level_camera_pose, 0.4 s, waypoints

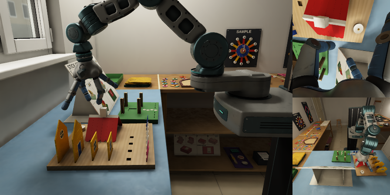R -218 247 812, 9 99 10, -75 0 66, 49, tips 0 -34 158, 124 0 138, 0 34 158, -124 0 138. Base. Camera 382, 0 29 96, 100 1 0
R445562453509599510425500566049t500500500i500500500m500500500r500500500 B500500500

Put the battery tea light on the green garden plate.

R433574443501600501440500580049r500500499
